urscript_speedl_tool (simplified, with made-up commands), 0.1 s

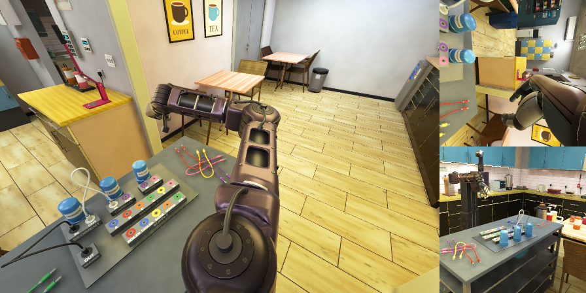R -216 322 600, 17 71 68, -97 0 24, 15, tips 12 20 104, 13 59 105, 5 36 62, -8 34 56, -18 33 50. Base. Head -78 37. Camera 686, 0 61 80, 100 0 0

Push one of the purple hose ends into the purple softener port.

speedl(in_tool([-0.006, -0.010, 0.008, 0.00, 0.00, 0.00]), a=5)
rq_move(207)
set_thumb([0.000, 0.000, 0.000])
set_index([0.000, 0.000, 0.000])
set_middle([0.000, 0.000, 0.000])
set_ring([0.000, 0.000, 0.000])
set_little([0.000, 0.000, 0.000])
set_base([-0.069, -0.144, -0.19])
set_head([0.00, 0.00])
